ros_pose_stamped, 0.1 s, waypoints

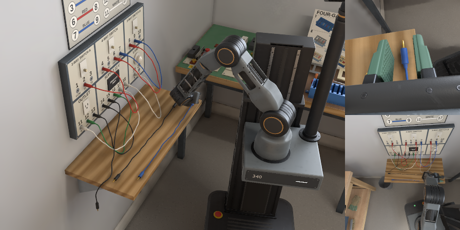R -240 -348 59, -81 25 -54, 29 96 1, 30. Base. Camera 1388 -236 1213, -78 -10 -62, -15 99 3
pose: {position: {x: -0.2401, y: -0.3476, z: 0.0586}, orientation: {x: -0.126, y: -0.867, z: -0.072, w: 0.476}}
gripper: {position: 0.0300}
base: {forward: 0.0000, left: 0.0000, turn_left: 0.000}

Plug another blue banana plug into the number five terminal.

pose: {position: {x: -0.2404, y: -0.3495, z: 0.0441}, orientation: {x: -0.126, y: -0.867, z: -0.072, w: 0.476}}
gripper: {position: 0.0190}
